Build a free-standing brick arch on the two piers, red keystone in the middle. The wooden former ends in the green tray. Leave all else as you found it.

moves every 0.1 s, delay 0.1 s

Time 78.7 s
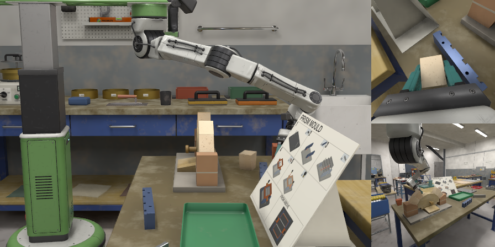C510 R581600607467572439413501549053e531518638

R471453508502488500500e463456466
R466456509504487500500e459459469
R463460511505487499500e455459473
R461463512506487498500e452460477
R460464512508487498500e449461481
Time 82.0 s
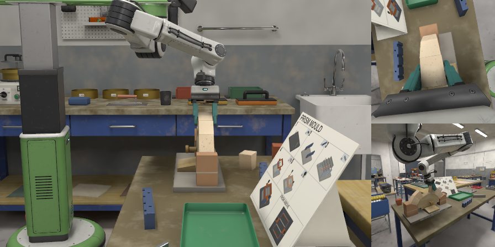C510 R516570622500590456400500501053e451482612

R500499500
hold
hold
hold
hold
R500492503500500500487
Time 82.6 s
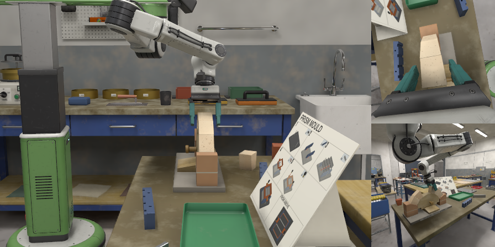C510 R516570622500590456400500501077e451482612

R500483506
R500470510499501500500
R502461513497502500500e506481506
R508457514493504501500e518486502
R515462513491505501500e534486502
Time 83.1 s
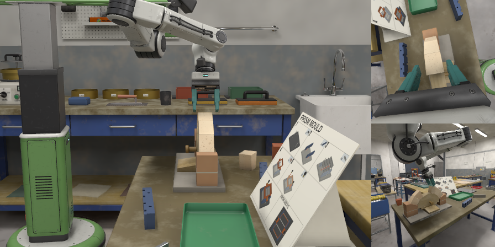C510 R517556627499588453400500503064e451475614

R526476510491506501500e549489501
R534493507492506501500
R540513504492507501500
R541525501492507501500e568515506
R541534499493507501500e564522509
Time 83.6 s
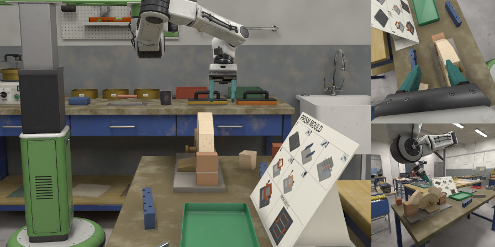C510 R533552631492580441401500514064e477473615

R538536498494507501500
R535540499495507501500
R534541499496507501500
R533542499497507501500
R532542500498507500500
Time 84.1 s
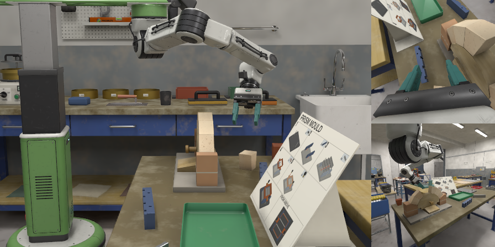C510 R551570630482574435403500526064e506488620

R531540501498507500500
R529536502499506500500
R524526502500504500500
R517517502
R509508501
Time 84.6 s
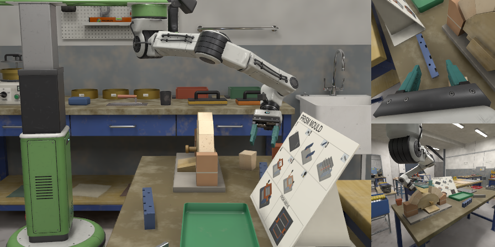C510 R567590630473572436407499538064e522505628

R503502500500500499500
hold
hold
hold
B498502500
B491509500
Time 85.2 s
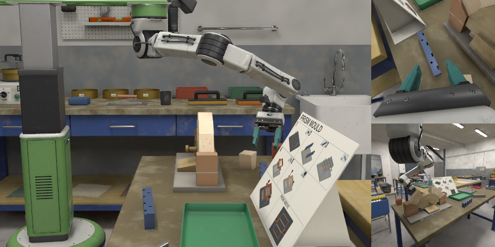C510 R568591630474572436407500538064e523507630

B483519500
B475527500
B471532500
B470534500
B471532500
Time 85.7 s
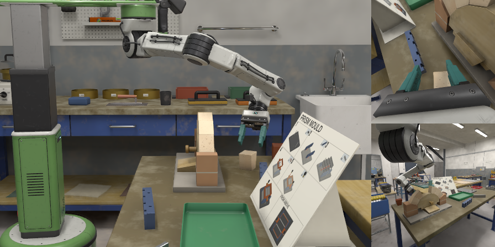C510 R555591642474572436407500538064e512507639

B475526500
B483518500
B492509500
hold
hold
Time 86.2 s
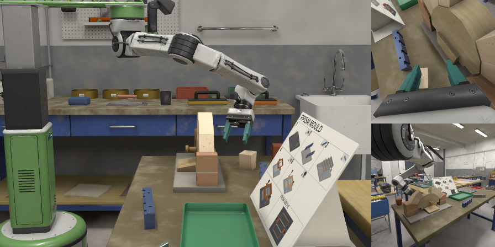C510 R544591651474572436407500537064e499507650

hold
hold
R506500501500501500500
R514500503500502500500
R523500505500503500500
R528501507499505500500
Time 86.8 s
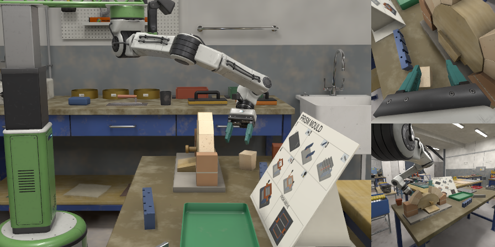C510 R547591651473572436408500539064e501508652

R527504507499505500500
R520508505499504500500
R510511500500503500500
R503512497500502500500
R500509497
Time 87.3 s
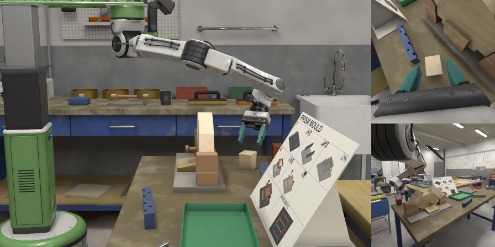C510 R559594653468571438411500546064e510513661

hold
hold
hold
R497507496
R495515492
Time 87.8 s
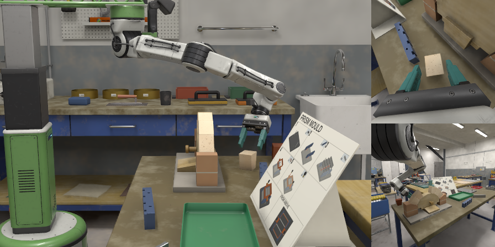C510 R559596653467571438411500546064e511515662

R494521489
R494522489500500499460
R494520490500499499460
R496515493500500500460
R498507497500500500460
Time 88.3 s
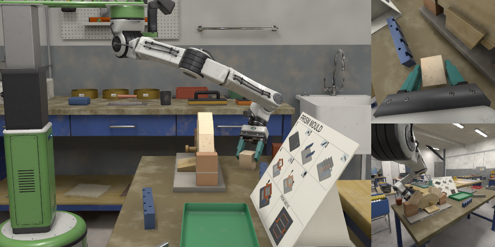C510 R556607647468571438411500546055e509520661

R499503499500500500460
R499503500500500500490
R499503500500500500490
R499503500500499500490
hold
hold
R499503499500500500500
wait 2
R499494499
R499484499499499500500
R498466499498496501500
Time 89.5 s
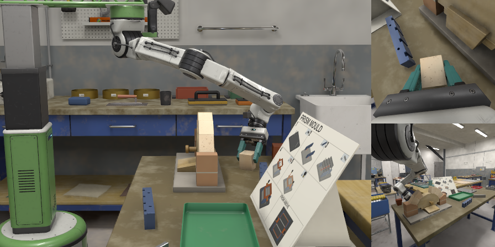C510 R556607647468571438411500546052e508521661

R496452500496493502500
R491445498494491503500
R484445498493490503500
R476448497493489503500
R469451497492489503500
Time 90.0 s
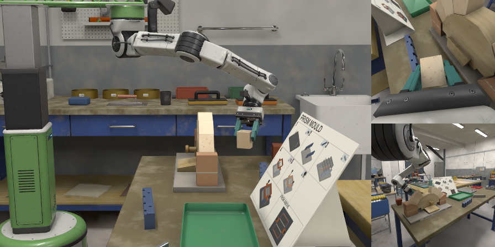C510 R553587646473566430407500536052e504503654

R463456497492489502500
R459460498492489502500
R455465498492489502500
R454470498492489501500
R458480499493491501500
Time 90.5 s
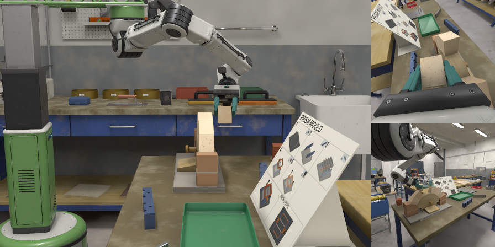C510 R532562645489554417401501513052e492481647

R464490501495493501500
R477503503496495501500
R488510503497497500500
R496509502
R499503501
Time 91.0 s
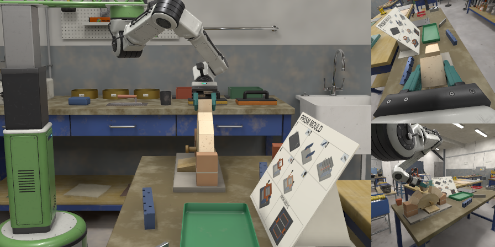C510 R517559646499546411400500501052e486476645

hold
hold
R500504502
R500510504500499500500
R500512505
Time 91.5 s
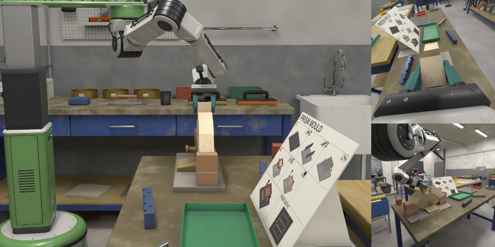C510 R517561646499546411400500501052e486478645

R500511504
R500508503501500500500
R500506503
R499505502
R499504502
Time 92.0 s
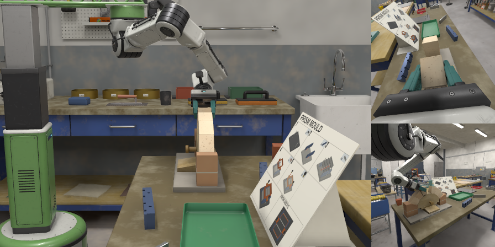C510 R517566648500547412400500500052e489483645

hold
hold
R500500500500500500524
hold
hold
hold
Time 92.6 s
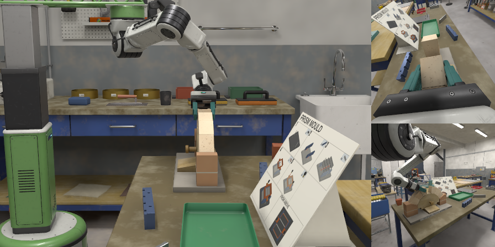C510 R517568648500547412400500500052e490484645

hold
hold
hold
hold
hold
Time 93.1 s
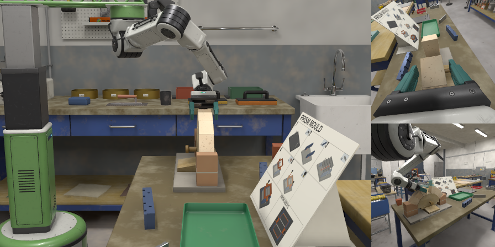C510 R517567648500547412400500500076e490484645

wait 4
R500500499
hold
hold
hold
R499494506500500500487
R500488513
R501482521
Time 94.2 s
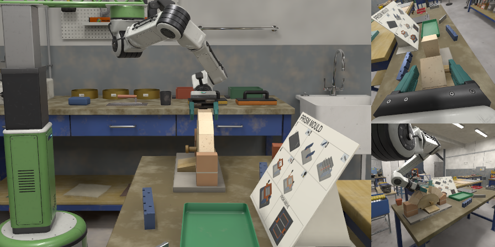C510 R517567649500547412400500500076e490484645

R503479525502500500500e511486512
R512484528504501500500e517484517
R523494527505502500500e520493517
R534506526507503501500e522505516
R541514524508503500500e526505522
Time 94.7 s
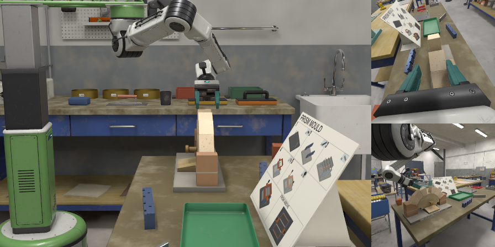C510 R522559662499551414400501501063e497479652

R545520522508502500500e527508523
R546522520508502499500
R545524518509502499500
R545525517509502499500
R545526516508502500500
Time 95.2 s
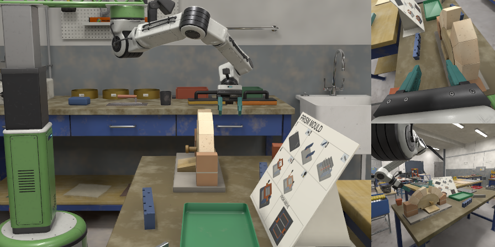C510 R545569673495563422400500507063e509486662

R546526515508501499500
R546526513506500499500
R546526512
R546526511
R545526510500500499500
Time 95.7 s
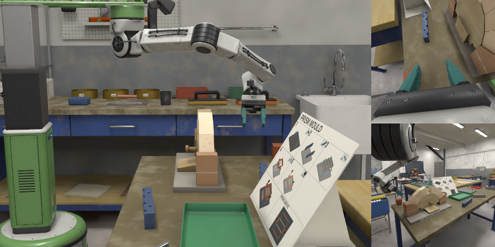C510 R566581680493571430400499509063e520499673

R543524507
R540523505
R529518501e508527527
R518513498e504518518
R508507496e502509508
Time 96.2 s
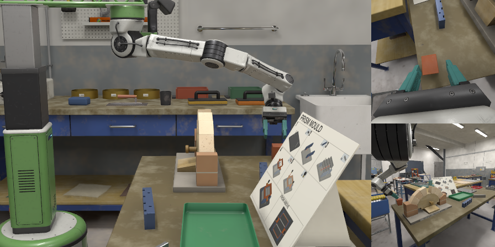C510 R589594684493571430400500510063e528514692

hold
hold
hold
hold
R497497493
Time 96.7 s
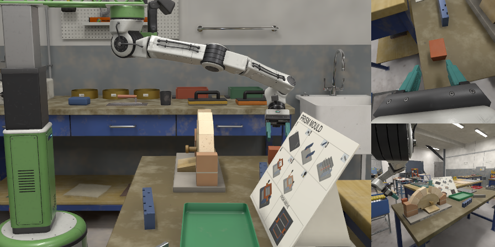C510 R592596683494571430400500509063e529516694

R493494485
R488494476
R486498471
R489510471500501500500
R493523475
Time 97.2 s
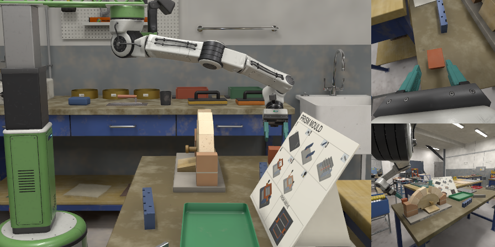C510 R588595674494571430400500509063e525513685

R495529481
R497524485500500500460
R499518490500500500460
R500513494500500500460
hold
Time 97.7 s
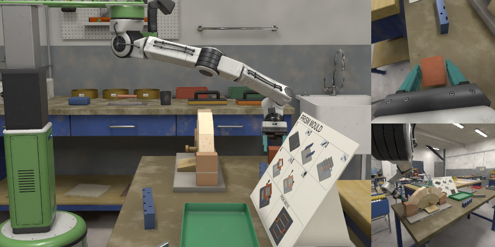C510 R585606665493571430401500510063e523521683

R500501499
R499500500500500500460
R499500500500500500490
R499500500500500500490
R500500500500500500490
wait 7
R500492500
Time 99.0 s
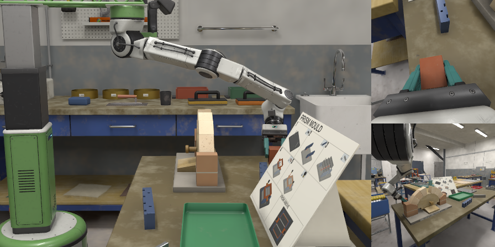C510 R585608664493571430401500510053e523522683

R499482499
R495466496
R489455495500499500500
R482449492
R477449490500499500500
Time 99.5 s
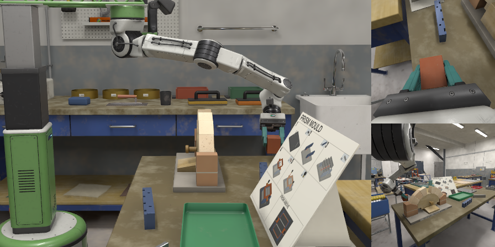C510 R583597663494571430400500509053e521513676

R473450488500499500500
R470452486500499500500
R467454485500499500500
R465456484500499500500
R463458484500499501500
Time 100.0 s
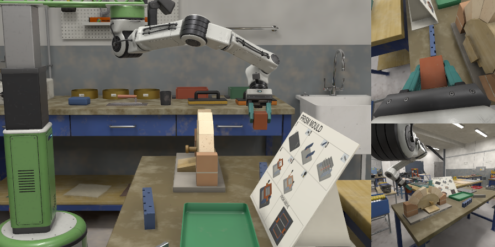C510 R569573657496572430400501506053e509491660

R462460483499499501500
R461463483499499500500
R458465482500499500500
R456469481500498500500e451477478
R454472479e448486477
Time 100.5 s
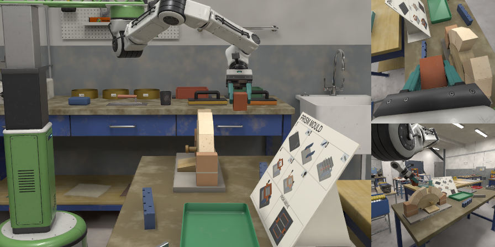C510 R546552647498572430400500504053e489473649

R452478478500499500500e445494477
R452484479500499500500e443497479
R454497480
R460508483500499500500
R473514488
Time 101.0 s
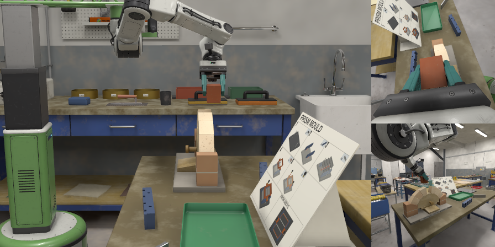C510 R522546637500572430400501501053e461469638

R486515494
R496509499
hold
hold
hold
R500507501
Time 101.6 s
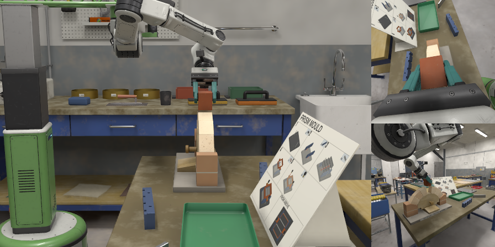C510 R517551634500572430400500501053e454471636

R500516501499499501500
R500523501
R499524500
R499521500
R500516501
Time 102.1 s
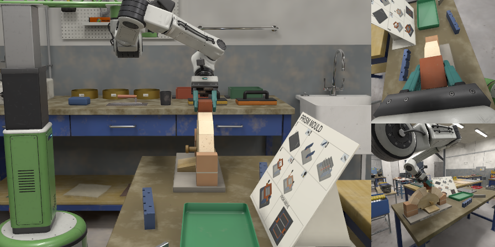C510 R517559634500571430400500500053e458477634

R500511501
R499509501
R499506500
R500503500
hold
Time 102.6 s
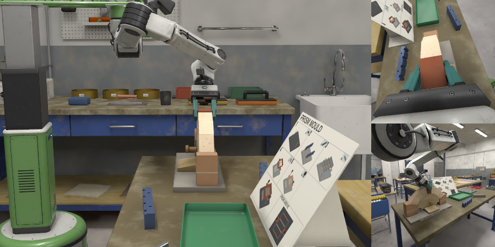C510 R517567634500571430400500500053e460482633

R500499500
hold
hold
R500500499500500500524
hold
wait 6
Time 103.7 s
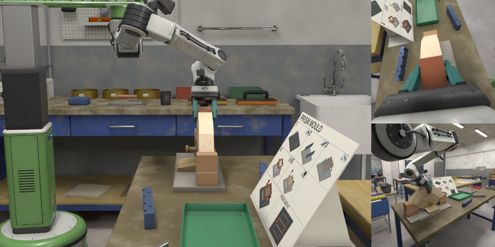C510 R517567634500571430400499500061e460483633

hold
hold
hold
hold
R499493505500500500476
R500484511
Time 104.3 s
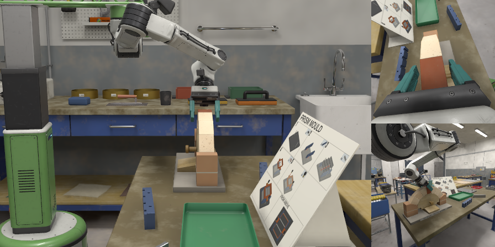C510 R517567634500571430400499500077e460483633

R501471517500496500500
R504463521501491500500
R506461521502487500500
R509465520502486500500e485486502
R512480520501487500500e495500499
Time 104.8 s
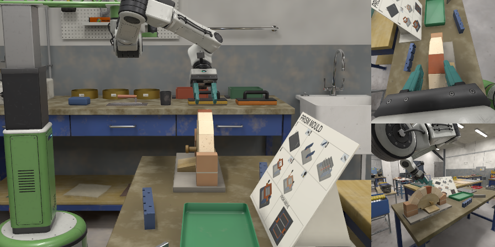C510 R518553643508572431401500489053e458472636

R514496521501489500500
R513501521501491500500
R509499518501493500500
R504499511
hold
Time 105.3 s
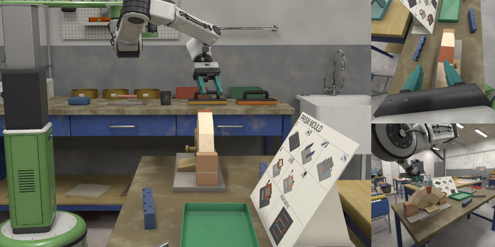C510 R524548654521573435405500470053e460472636

R500500501
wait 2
B499499500
B497496500
B495493500
B492489500
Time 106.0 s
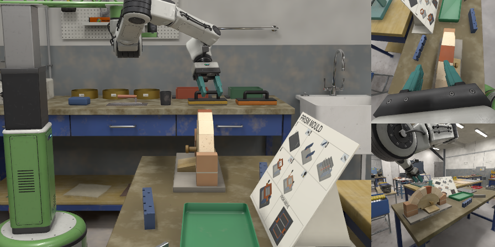C510 R524548654521573435405500469053e460472636

B488485500
B485481500
B483477500
B481474500
B479471500
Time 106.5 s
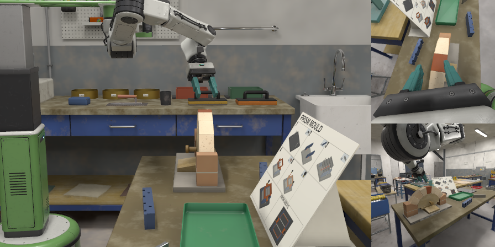C510 R519548645521573435405500470053e454472626

B477469500
B475466500
B473464500
B471462501
B470461501
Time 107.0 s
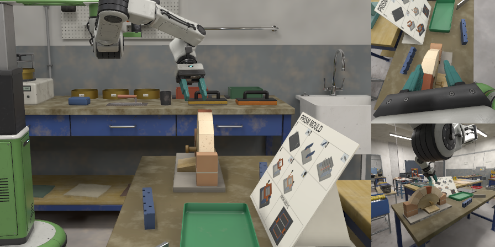C510 R509548627521573435405500470053e444472607

B470460500
B470459500
B469459500
B469459500
B470460500
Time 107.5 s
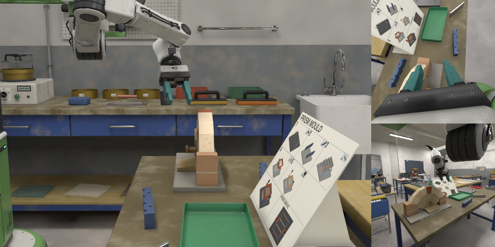C510 R494548601521573435405500469053e430472583

B470461500
B471462500
B473463500
B475465500
B476468500
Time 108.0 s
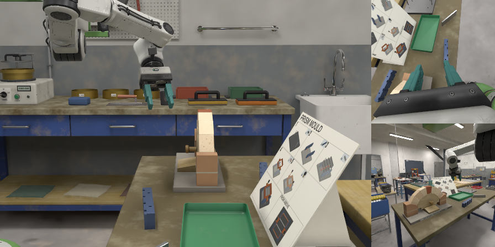C510 R481548578521573435405500469053e417472560

B477471500
B480474500
B483477500
B485480500
B488484500
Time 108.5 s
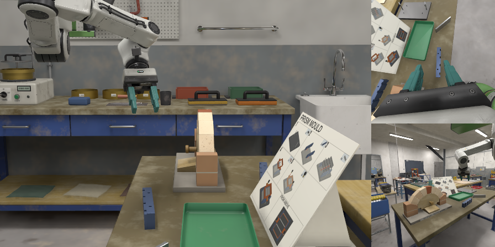C510 R471548561521573435405500469053e407472543

B491488500
B494491500
hold
hold
hold
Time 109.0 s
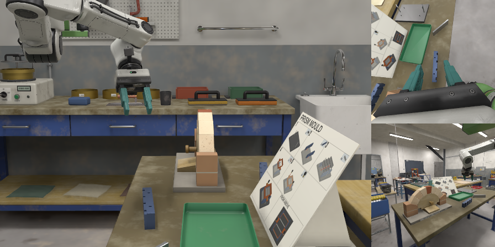C510 R467548554521573435405500469053e403472537

hold
hold
hold
R502502508500499500500
R505504517500497500500
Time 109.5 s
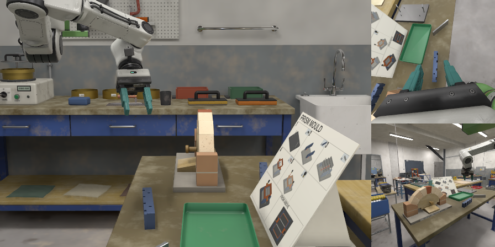C510 R468548555521573435405500469053e404472537

R509509528501492500500
R511513536501487501500
R513517542502484501500
R513519545502482501500
R513520546502481501500
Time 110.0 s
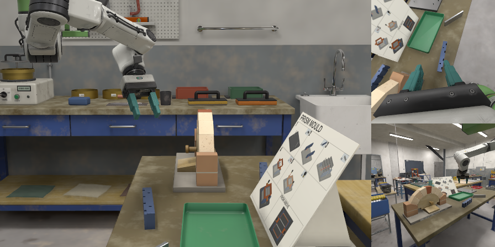C510 R472553570531575441411500454053e416477539

R512520546502480501500
R512521545502481501500
R512521545502481501500e532515516
R512522545501481502500
R511522545501481502500
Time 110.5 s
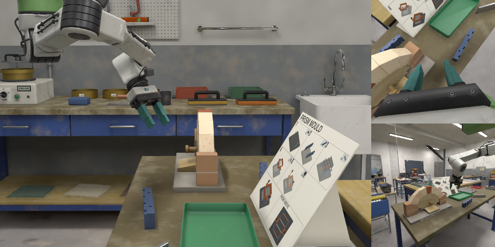C510 R480565596548577459435500424053e433486545

R511522544502481502500
R511523544502480502500
R512523544501480501500e525516521
R512524544501481501500e525516523
R512524543501481502500e522516522
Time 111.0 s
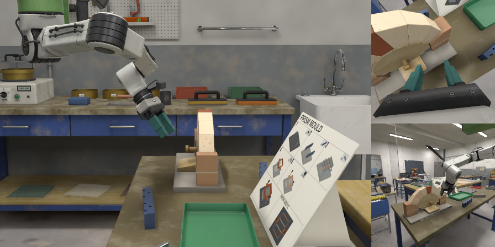C510 R486578619557579478465499406053e448495555

R513525541501481502500e519516520
R515526537501482502500e517515519
R516525531501484502500
R514522520500489501500
R512515511500494500500
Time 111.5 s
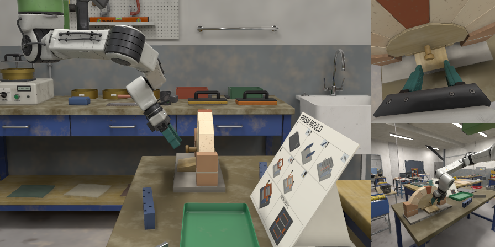C510 R494591638558582497496500400053e458503566

R506509504
R502502501501499500500
hold
hold
hold
